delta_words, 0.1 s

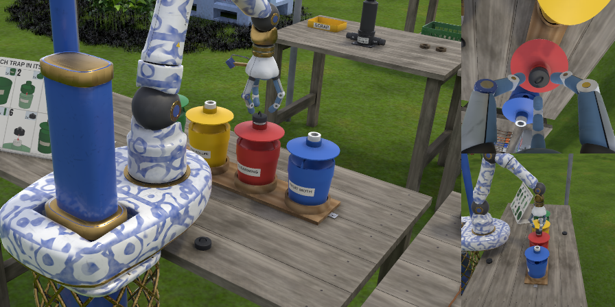R 108 615 1552, 1 100 0, 72 0 69, 48, tips 0 -32 146, 28 16 146, -28 16 146. Base. Camera 875, 2 44 90, 100 -4 0

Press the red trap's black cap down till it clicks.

R right 1 up 1 away 1 tipaway 0 open 1t500500501i501500500m500501501 B500500500
